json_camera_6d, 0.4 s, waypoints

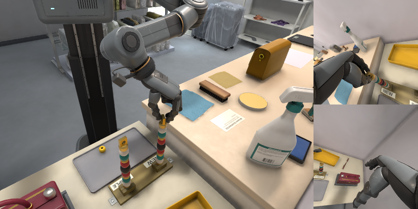R -326 -187 310, -4 79 61, 24 60 -76, 96, tips 17 -13 122, 29 106 123, 6 107 125, -18 107 121. L 20 32 550, -5 78 62, -100 -7 2, 9, tips 17 -33 124, 25 -59 125, 6 -59 125, -13 -40 67. Base. Camera 606, 4 -79 -61
{"right": {"position": [-0.326, -0.187, 0.310], "rotation": [0.969, -0.116, 0.217, 0.242, 0.602, -0.761], "gripper": 0.096, "thumb": [0.017, -0.013, 0.122], "index": [0.029, 0.106, 0.123], "middle": [0.006, 0.107, 0.125], "ring": [-0.018, 0.107, 0.121]}, "left": {"position": [0.020, 0.032, 0.550], "rotation": [-0.059, 0.617, -0.785, -0.997, -0.072, 0.018], "gripper": 0.009, "thumb": [0.017, -0.033, 0.124], "index": [0.025, -0.059, 0.125], "middle": [0.006, -0.059, 0.125], "ring": [-0.013, -0.040, 0.067]}, "base": [0.000, 0.000, 0.000]}

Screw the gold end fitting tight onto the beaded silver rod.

{"right": {"position": [-0.325, -0.187, 0.310], "rotation": [0.969, -0.116, 0.217, 0.242, 0.602, -0.761], "gripper": 0.096, "thumb": [0.017, -0.013, 0.122], "index": [0.029, 0.106, 0.124], "middle": [0.006, 0.107, 0.125], "ring": [-0.018, 0.107, 0.121]}, "left": {"position": [0.020, 0.033, 0.550], "rotation": [-0.281, 0.583, -0.762, -0.958, -0.213, 0.191], "gripper": 0.000, "thumb": [0.019, -0.058, 0.114], "index": [0.024, -0.048, 0.120], "middle": [0.006, -0.047, 0.120], "ring": [-0.013, -0.040, 0.064]}, "base": [0.001, 0.000, -0.001]}
